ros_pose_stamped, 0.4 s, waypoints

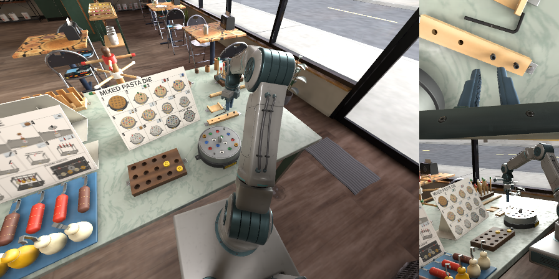R 614 -183 88, -1 1 -100, 58 -81 -1, 22. Camera -3 127 627, 61 -19 -77, -30 -95 0
pose: {position: {x: 0.6144, y: -0.1829, z: 0.0883}, orientation: {x: -0.952, y: -0.307, z: 0.004, w: 0.004}}
gripper: {position: 0.0215}

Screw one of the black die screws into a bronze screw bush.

pose: {position: {x: 0.6238, y: -0.1851, z: 0.0618}, orientation: {x: -0.944, y: -0.329, z: 0.004, w: 0.005}}
